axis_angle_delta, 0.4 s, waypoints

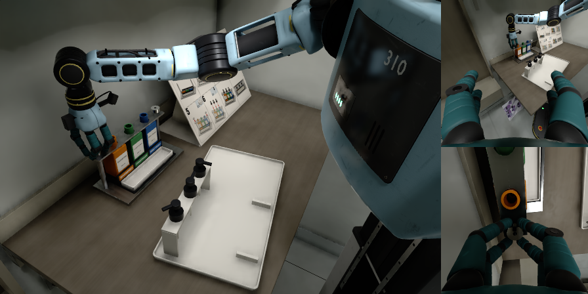R 584 -281 1011, 0 0 -100, -79 62 0, 7, tips 18 -11 131, 19 12 130, -19 11 130, -19 -11 131. L 326 284 1237, 37 -85 -37, -93 -37 -8, 112, tips 19 66 131, 19 -66 131, -19 -66 131, -19 66 131. Base. Camera 337 321 1506, -9 -77 -63, -100 7 5

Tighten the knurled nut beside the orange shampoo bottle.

right position: 0.0 0.0 0.0; rotation: 0.00 0.00 1.00 9.0; gripper: 0.0; thumb: 0.0 0.6 0.0; index: 0.0 -0.6 0.1; middle: 0.0 -0.6 0.1; ring: 0.0 0.6 0.0
left rotation: -0.23 0.97 -0.01 0.1
base: 0.0 0.0 0.0
